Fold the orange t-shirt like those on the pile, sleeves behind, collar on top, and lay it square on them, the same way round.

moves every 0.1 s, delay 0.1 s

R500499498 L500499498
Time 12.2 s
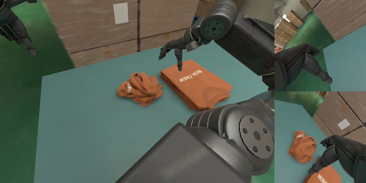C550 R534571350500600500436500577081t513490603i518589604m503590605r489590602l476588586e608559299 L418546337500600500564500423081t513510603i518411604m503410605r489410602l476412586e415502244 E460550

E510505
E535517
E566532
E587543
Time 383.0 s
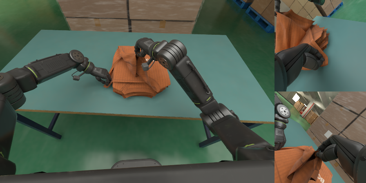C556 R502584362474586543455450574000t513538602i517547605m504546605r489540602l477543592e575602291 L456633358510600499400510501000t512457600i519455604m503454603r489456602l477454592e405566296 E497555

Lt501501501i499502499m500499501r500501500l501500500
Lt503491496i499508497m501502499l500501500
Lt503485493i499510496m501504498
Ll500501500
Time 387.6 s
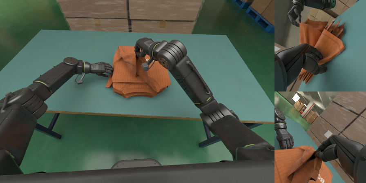C556 R502584362474586543455450574000t513538602i517547605m504546605r489540602l477543592e575602291 L459630373546583531412547505028t513481605i518440605m503440605r489440602l476438592e412582294 E497555

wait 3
L502500499t500499500i500501500r500503500l500504500
L503500499t500492498i500504499m500502499r500506500l500507500
L504501499t501481495i500510498m500505499
L504501498t502478493i500511497m500505499
L504501498t503475489i499514495m500507498r500502500l501502500
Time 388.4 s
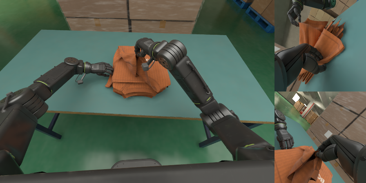C556 R502584362474586543455450574000t513538602i517547605m504546605r489540602l477543592e575602291 L460631374546583531412547505016t513473603i518445605m503443604r489445602l476443592e413582294 E497555

L504501498t499509504i500499502m500501502r500505500l501505500
L504501499t499515505i500494502m500502502
L504501499m500502502r500506500l500506500
L504501499m500504500r500506500l500506500
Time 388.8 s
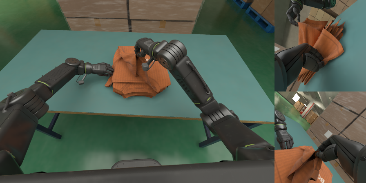C556 R502584362474586543455450574000t513538602i517547605m504546605r489540602l477543592e575602291 L461631374546583531412547505008t513469603i517448605m503448605r489449602l477448592e413582294 E497555

L504501499m500505500r500506500l500506500
Lm500505500r500506500l500506500
Lm500505500r500506500l500506500
Lm500505500r500506499l500505500
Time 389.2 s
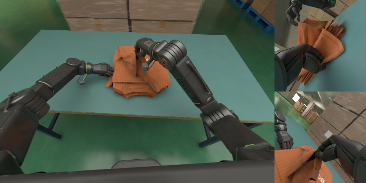C556 R502584362474586543455450574000t513538602i517547605m504546605r489540602l477543592e575602292 L462632374546583531412547505012t512474604i517445605m503454605r489456603l477455592e414583295 E497555

Lm500505500
Lm500505500
Lt501493499i500503500m500502499r500495500l500496500
Lt503479493i500511497m501505497
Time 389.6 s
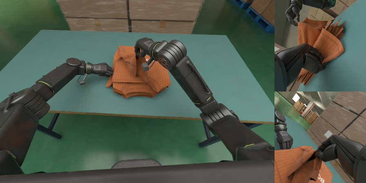C556 R502584362474586543455450574000t513538602i517547605m504546605r489540602l477543592e575602292 L462632374546583531412547505009t512474604i517445605m503460605r489462602l477460592e414583295 E497555

Lt505468484i499518494m501508495r500496500
Lt503477489i499512495m501508496r500500501l500500499
L501498498t500488495i500507498m500507497r500502500
Lt499491497i501506498l500502500
